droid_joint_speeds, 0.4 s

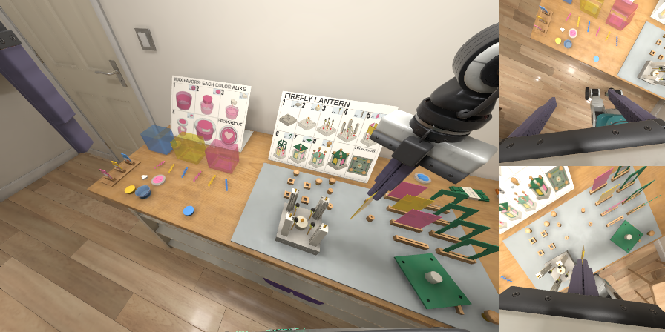R joints 127 67 -111 125 -74 94 -64, 356 -295 238, 3 -5 -100, -87 -50 0, 1. L joints 156 57 -118 108 -49 108 -121, 331 290 403, 0 0 -100, 18 -98 0, 128. Torso joints 372. Base. Camera 151 -3 542, 70 -3 -72, -4 -100 0

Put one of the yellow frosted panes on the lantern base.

[-0.06, -0.85, 0.29, -0.25, 0.28, -0.16, -0.67, 1.00, 0.00, 0.00, 0.00, 0.00, 0.00, 0.00, 0.00, 0.00, -0.001, 0.000, 0.000, 0.000]
